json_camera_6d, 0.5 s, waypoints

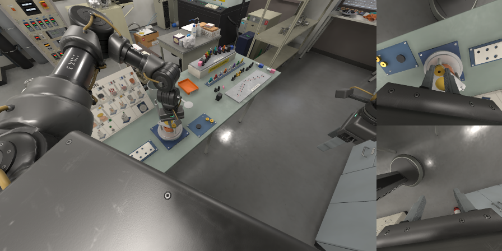R 460 49 409, 0 57 82, 80 -49 34, 69. L -77 -2 669, 0 56 83, -98 17 -11, 23. Base. Camera 1547, 0 -57 -82
{"right": {"position": [0.460, 0.049, 0.409], "rotation": [-0.596, -0.662, 0.454, 0.803, -0.491, 0.337], "gripper": 0.069}, "left": {"position": [-0.077, -0.002, 0.669], "rotation": [0.201, 0.811, -0.550, -0.980, 0.168, -0.111], "gripper": 0.023}, "base": [0.000, 0.000, 0.000]}

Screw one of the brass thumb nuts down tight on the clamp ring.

{"right": {"position": [0.459, 0.049, 0.410], "rotation": [-0.600, -0.660, 0.452, 0.800, -0.497, 0.336], "gripper": 0.069}, "left": {"position": [-0.075, -0.001, 0.668], "rotation": [0.443, 0.742, -0.503, -0.897, 0.367, -0.247], "gripper": 0.038}, "base": [0.000, 0.000, 0.000]}
